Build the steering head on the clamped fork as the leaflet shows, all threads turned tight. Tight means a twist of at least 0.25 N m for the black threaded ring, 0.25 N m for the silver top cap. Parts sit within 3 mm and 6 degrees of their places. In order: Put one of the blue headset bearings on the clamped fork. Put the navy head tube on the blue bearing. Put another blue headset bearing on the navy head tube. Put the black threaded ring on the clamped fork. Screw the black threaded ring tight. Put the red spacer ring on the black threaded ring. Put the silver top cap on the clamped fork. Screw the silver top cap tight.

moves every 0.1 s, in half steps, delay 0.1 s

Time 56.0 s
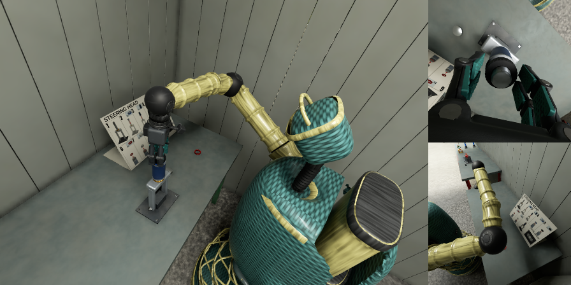C541 R476642382500600500505500400058e541606481

R500502500500398500500
R500500500502434499500
R500500500502476499500
hold
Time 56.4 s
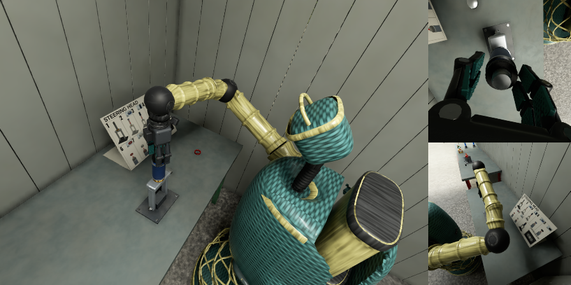C541 R476642382500600500560500420058e537615482

hold
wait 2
R499500498500502500484
R499500498500510500500e513474501
R502498499500536500500e529444501
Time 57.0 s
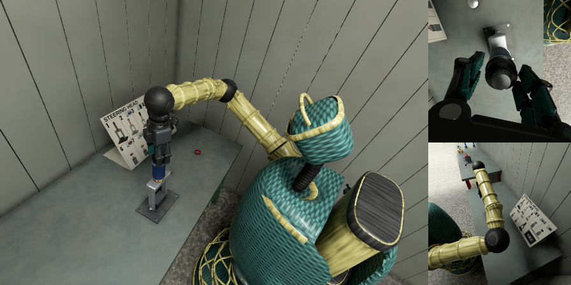C541 R476642382501600500560500420056e537615481

R500498504501564502500
R499498503501578502500
R499498503500594500494
R499498503500604500500
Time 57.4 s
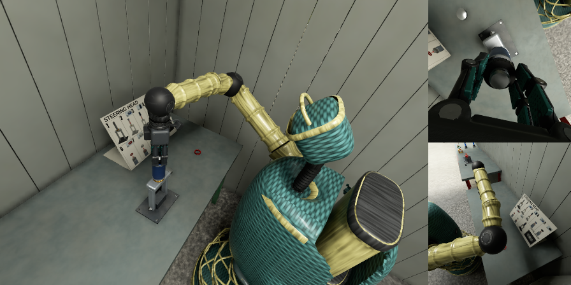C541 R476642381500600500523500403046e542605481

R499498503500608500500
R499498503500610500500
R499498503500610500500
R499496503500610500500
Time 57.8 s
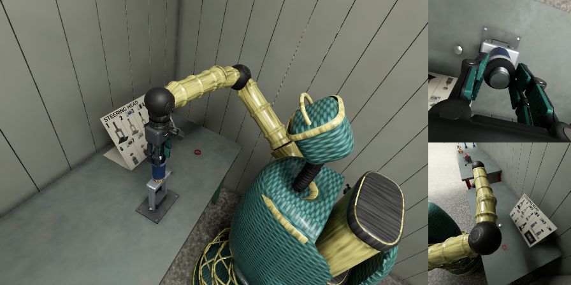C541 R476642381501600500446500416046e548593479

R499496503500608500500
R498496501502606499500
R498496501502602499500e527450473
R498496501502596499500
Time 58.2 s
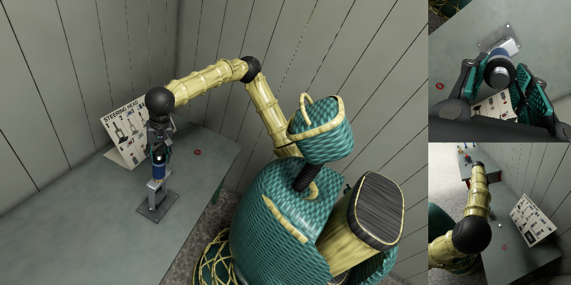C541 R476642382501600499402500481046e554581474

R498496501500598500500
R498496501500604500500
R498496501500608500500
R499496498500610500500
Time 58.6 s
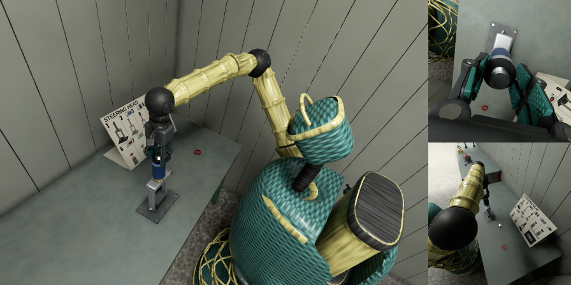C541 R476642382500600499415501553046e561570467

R499496498502608499500
R499496498502604499512
R499496498501570502500
R500496500501520502500
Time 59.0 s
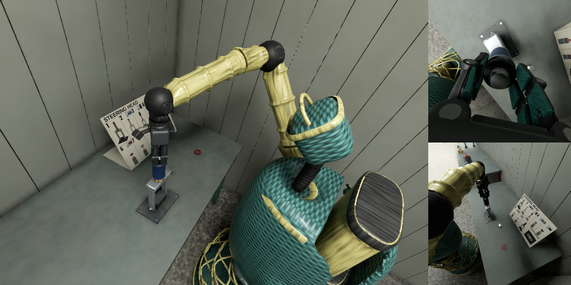C541 R476642382501600500481500598048e568558455

R501500502500464500500e490514517
R498500501500418500500
R498500501502396499500
R499502503502392499500
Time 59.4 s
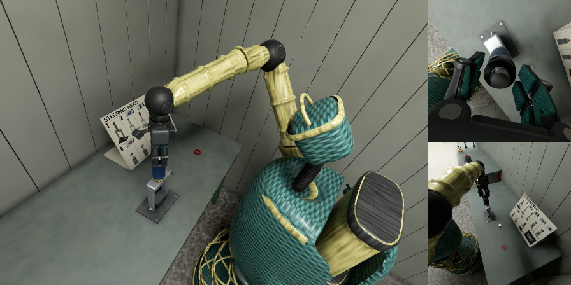C541 R476642382500600500462500593058e566560458

R501502502500394500500
R500500500500394500500
R500500500500394500500
R500502500500394500500
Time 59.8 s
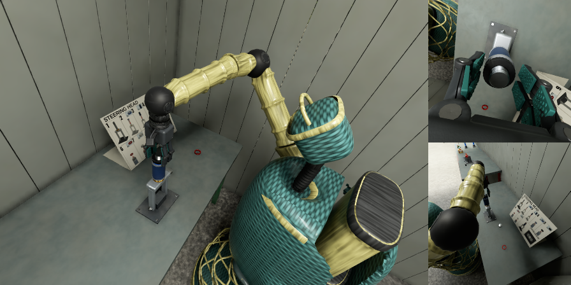C541 R476642382500600500406500535058e558574470

R500502500500394500500
R500500500502394499500
R500500500502394499500
R500502500500394500500
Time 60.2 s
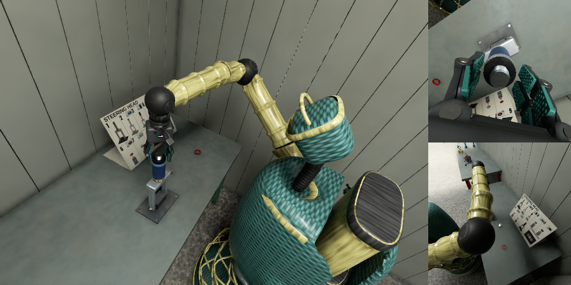C541 R476642382500600500410500456058e551588477

R500502500500396500500
R500500500500396500500
R499500498500392500500
R500502500502394499500
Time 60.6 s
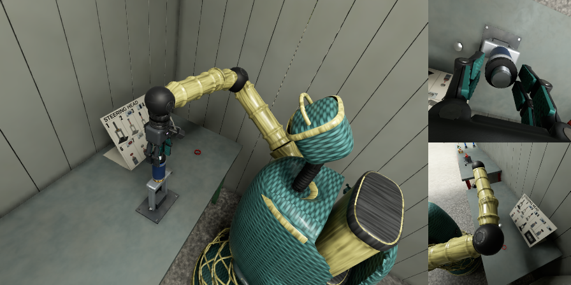C541 R476642382500600500470500404058e544600480

R500502500502394499500
R500500500500396500484
R500500500500434500500
R500500500501480502500
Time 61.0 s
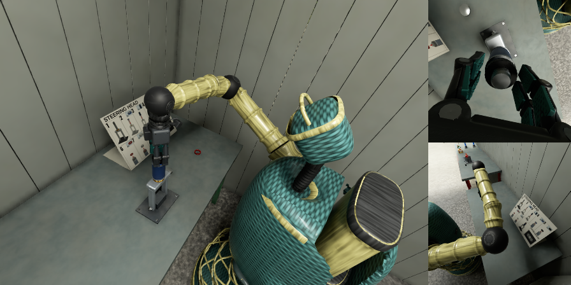C541 R476642382501600500549500413053e539611482

R497502503501536502500
R497502503500582500500
R497502503502604499493
R497502503502610499504
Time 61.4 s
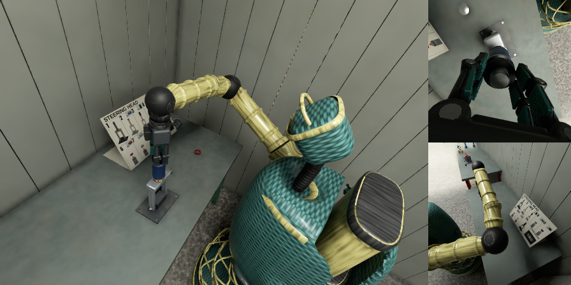C541 R476642381500600499531499405046e540609481

R499502503502612499500
R499500503502610499500
R499500503502612499500
R499500503502610499500
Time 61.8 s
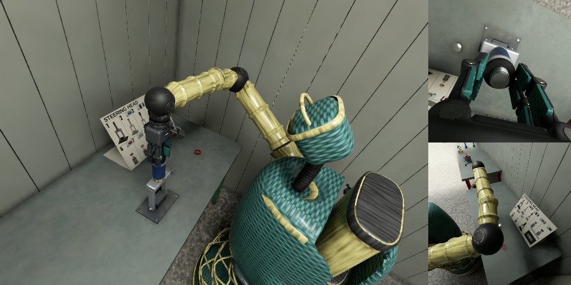C541 R476642381501600499452500412046e546597480

R499500503502610499500
R499500503502612499500
R499500503502612499500
R498500501502610499500
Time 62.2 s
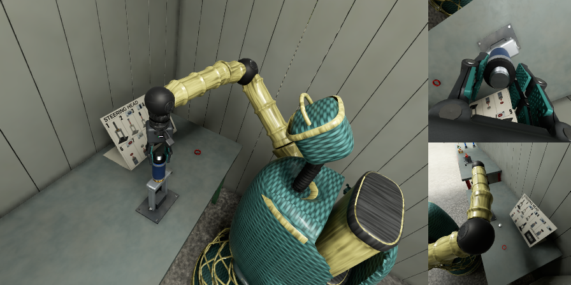C541 R476642382501600499403500476046e553584475

R498500501502610499500
R498500501502612499500
R498500501500610500500
R500500500500610500500e539434446
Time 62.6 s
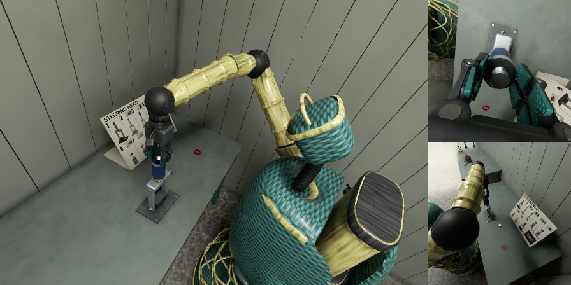C541 R476642382501600500416501554046e560571468

R500498500500610500500
R499498498502606499511
R499498498502570499500
R500498500501520502500
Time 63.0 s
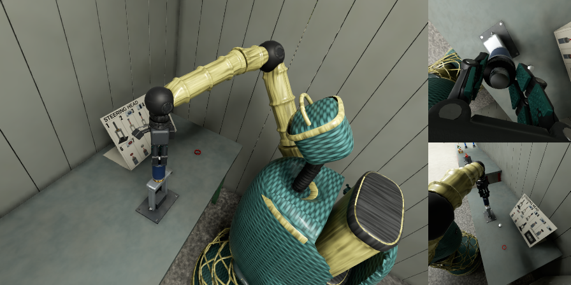C541 R476642382501600499482501598049e568558456

R501500502501464502500
R499500503500420500500
R498502501502398499500e466554552
R499502503502392499500
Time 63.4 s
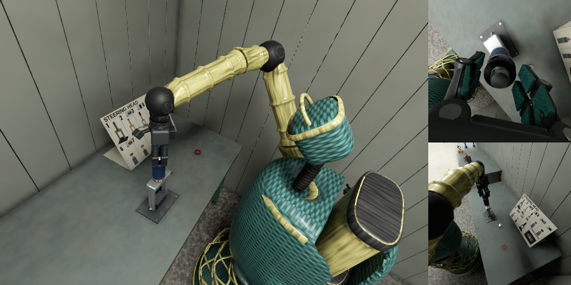C541 R476642382500600500464500593057e566561459

R502500499500394500500
R500500500500394500500
R498502501500394500500
R500502500500394500500
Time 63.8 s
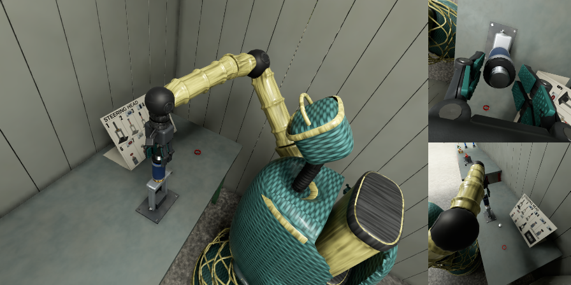C541 R476642382500600500407500537057e558574470

R501502502502394499500
R501500502502396499500
R499500498500396500500
R499500498500394500500
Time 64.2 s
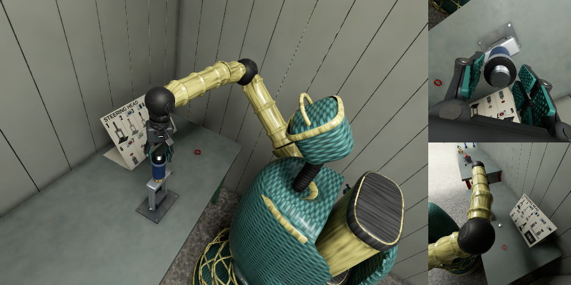C541 R476642382500600500409500458057e551588477

R500502500500392500500
R500502500500394500500
R500502500502394499500
R500500500502394499500
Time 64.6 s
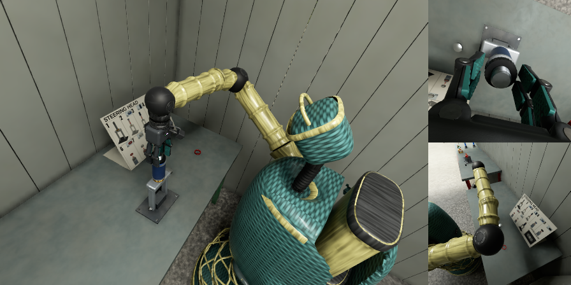C541 R476642382500600499469500405057e544601481

R499500498500394500500
R500502500500396500500
R500502500500430500500
R500500500501472502500
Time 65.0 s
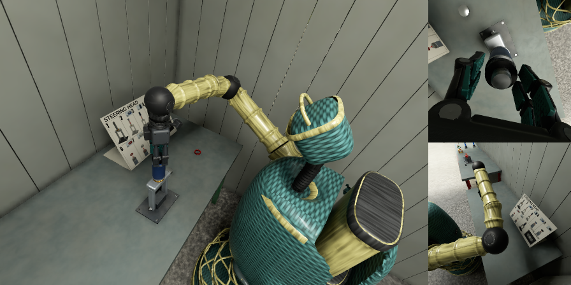C541 R476642382501600500547499412057e539612482

hold
hold
R499500498500504500485
R499500498500512500500
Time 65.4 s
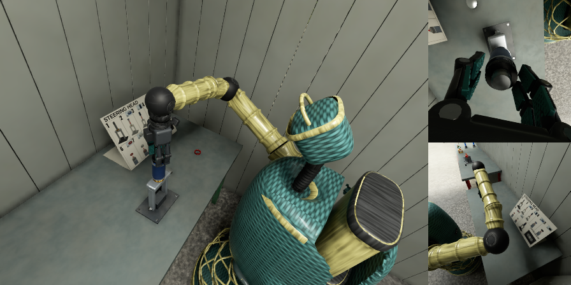C541 R476642382500600500557500418057e538613482

R502500499499548498500
R498500505499588498500
R499500503502606499500
R499500503502610499492
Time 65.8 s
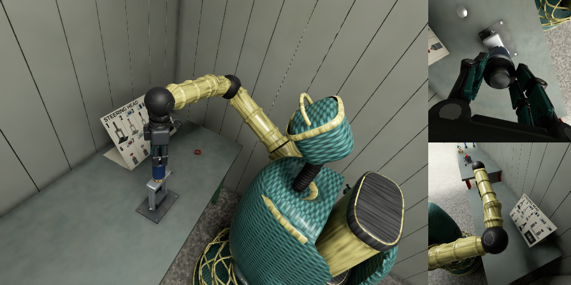C541 R476642381501600499525499403047e540608481

R499500503500610500500
R499500503500610500500
R499500503500608500500
R499500503502610499500
